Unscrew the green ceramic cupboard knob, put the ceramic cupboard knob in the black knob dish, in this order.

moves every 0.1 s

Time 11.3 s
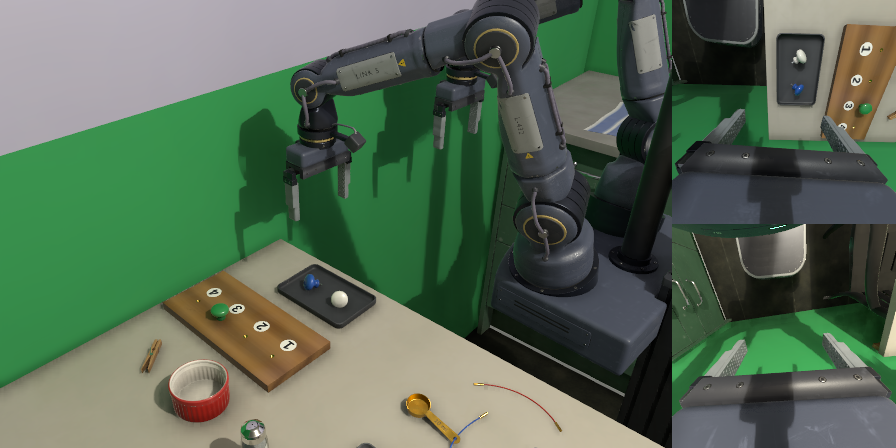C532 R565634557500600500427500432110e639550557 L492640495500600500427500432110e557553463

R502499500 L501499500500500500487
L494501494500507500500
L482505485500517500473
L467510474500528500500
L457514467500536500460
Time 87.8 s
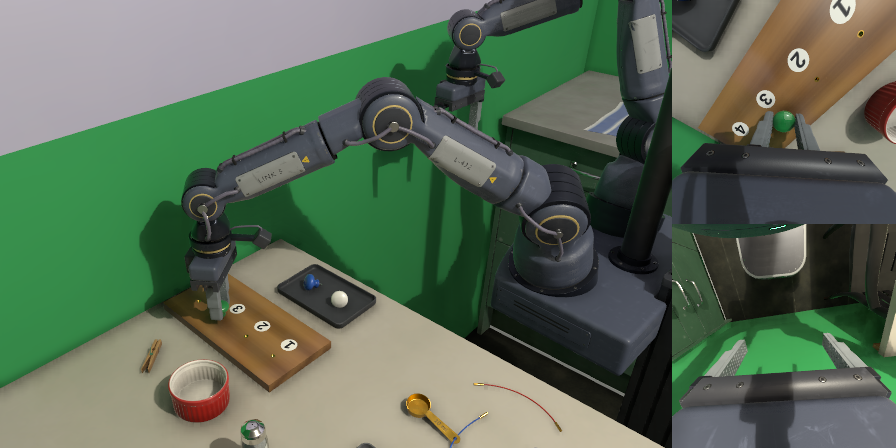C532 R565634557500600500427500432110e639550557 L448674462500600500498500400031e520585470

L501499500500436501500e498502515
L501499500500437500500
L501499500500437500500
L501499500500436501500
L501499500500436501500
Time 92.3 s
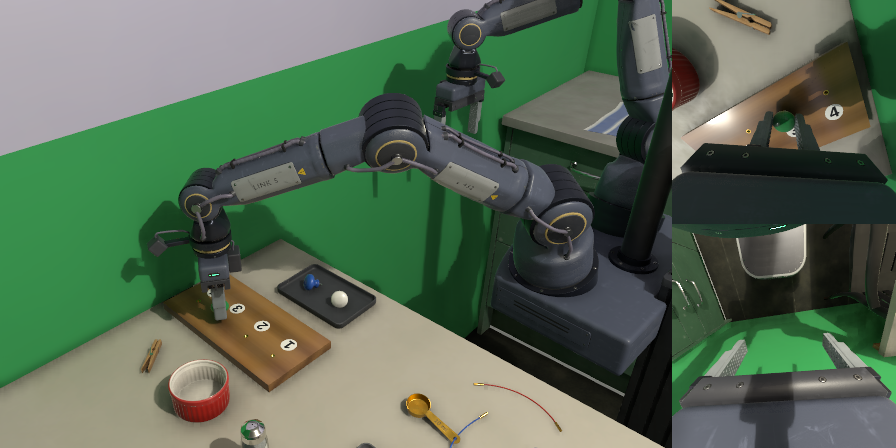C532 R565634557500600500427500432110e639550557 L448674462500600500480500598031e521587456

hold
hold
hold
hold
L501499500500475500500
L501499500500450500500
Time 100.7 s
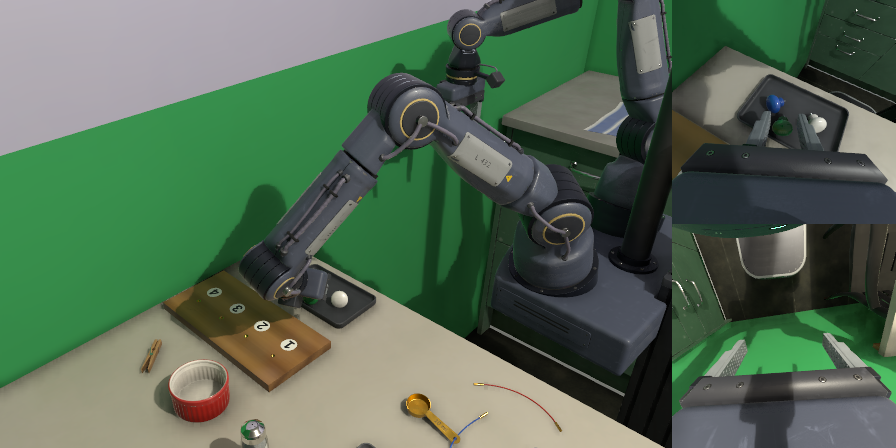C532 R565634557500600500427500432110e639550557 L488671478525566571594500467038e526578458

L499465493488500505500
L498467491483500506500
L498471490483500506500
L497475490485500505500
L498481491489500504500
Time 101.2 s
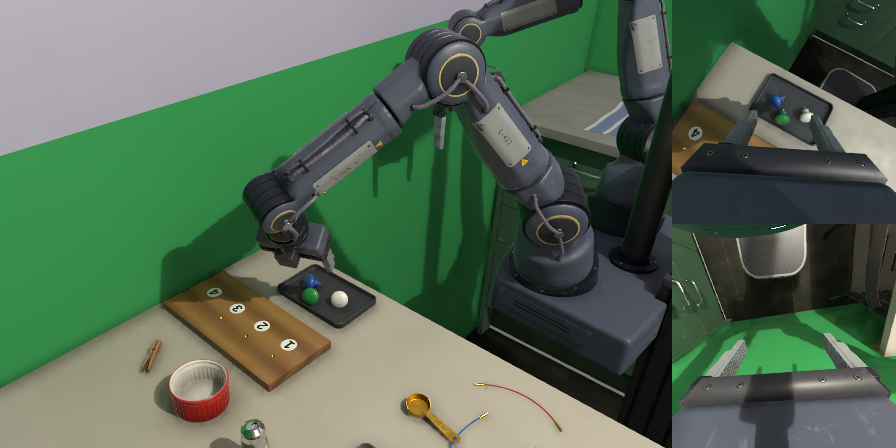C532 R565634557500600500427500432110e639550557 L487656474518584551594500467076e539564462

L499487494493500502500
hold
hold
hold
hold
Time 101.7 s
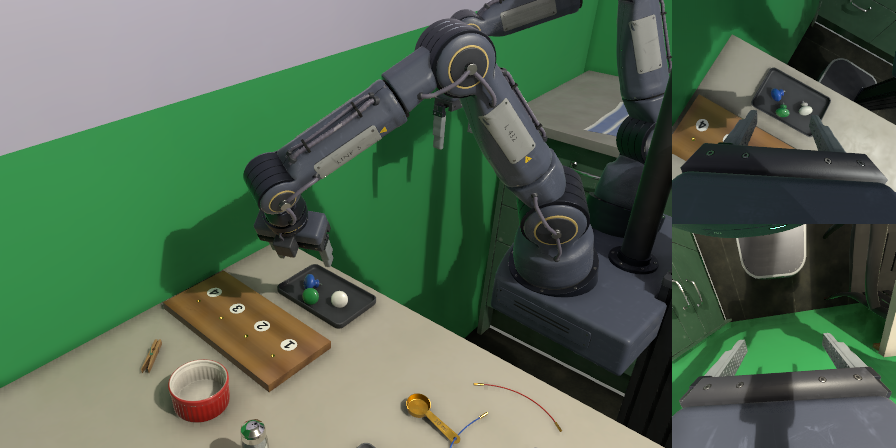C532 R565634557500600500427500432110e639550557 L486653472516587546594500467076e542562463

hold
hold
hold
hold
hold
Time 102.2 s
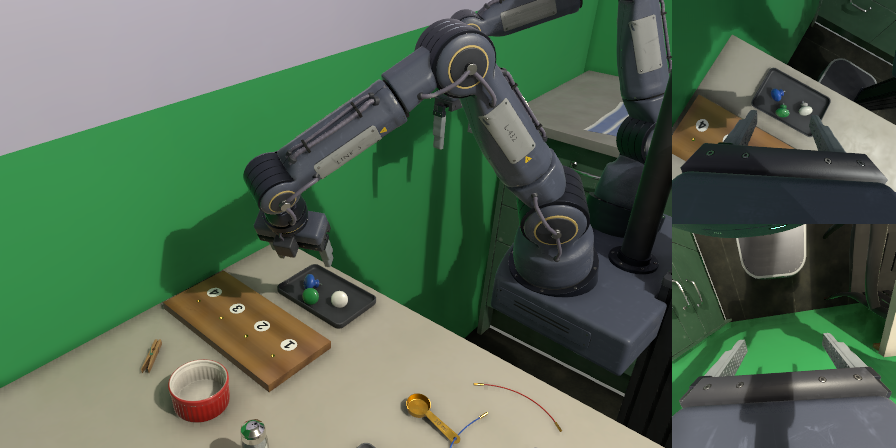C532 R565634557500600500427500432110e639550557 L486653472516587546594500467076e542562463

done
